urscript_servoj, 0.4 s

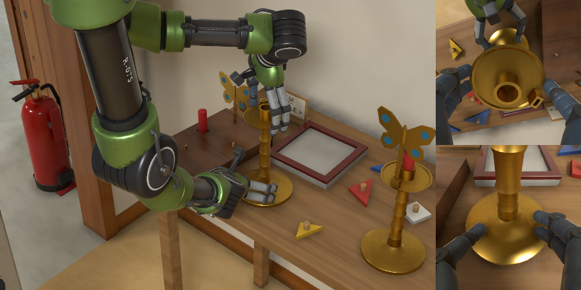R joints -13 1 49 100 -31 -12, 536 -84 791, 84 2 -55, 9 -99 9, 61, tips 0 -38 145, 12 40 147, -12 41 146. L joints -39 37 47 -38 -98 -71, 565 -82 968, 0 0 -100, 32 95 0, 89, tips 0 53 146, 12 -53 147, -12 -53 147. Torso joints 801. Base. Camera -368 -902 1823, 55 58 -60, 71 -70 -2
servoj([-0.2209, 0.0197, 0.8507, 1.7475, -0.5456, -0.2108]) # right
rq_move(131) # right
set_thumb([0.000, -0.038, 0.145]) # right
set_index([0.012, 0.040, 0.147]) # right
set_middle([-0.012, 0.041, 0.146]) # right
servoj([-0.6736, 0.6461, 0.8134, -0.6577, -1.7037, -1.2316]) # left
rq_move(74) # left
set_thumb([0.000, 0.053, 0.146]) # left
set_index([0.012, -0.053, 0.147]) # left
set_middle([-0.012, -0.053, 0.147]) # left
set_torso([0.801])
set_base([0.000, 0.000, 0.0000])

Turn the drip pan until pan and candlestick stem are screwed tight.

servoj([-0.2200, 0.0342, 0.8175, 1.7584, -0.5441, -0.2246]) # right
rq_move(128) # right
set_thumb([0.000, -0.041, 0.146]) # right
set_middle([-0.012, 0.039, 0.147]) # right
servoj([-0.6732, 0.6504, 0.8047, -0.6567, -1.6995, -1.2299]) # left
rq_move(114) # left
set_thumb([0.000, 0.016, 0.140]) # left
set_index([0.012, -0.024, 0.145]) # left
set_middle([-0.012, -0.024, 0.144]) # left
set_base([0.000, 0.000, 0.0004])
